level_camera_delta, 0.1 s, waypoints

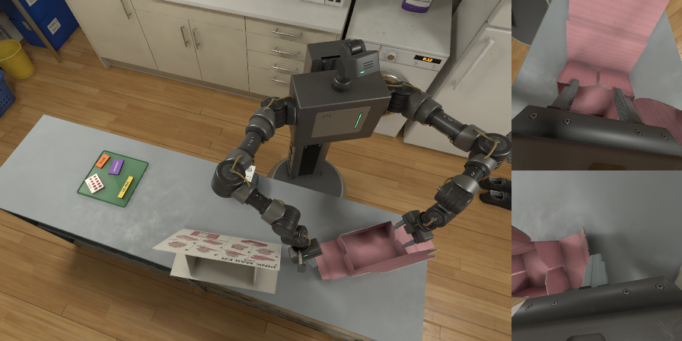R 193 1201 240, 41 87 -28, -90 35 -25, 0. L 537 1182 339, -29 95 -9, 27 -1 -96, 64. Base. Camera 1261, -2 88 47, 100 2 0

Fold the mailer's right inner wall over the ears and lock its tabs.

R542500510501500495507 L501513500501499499501 B501500500
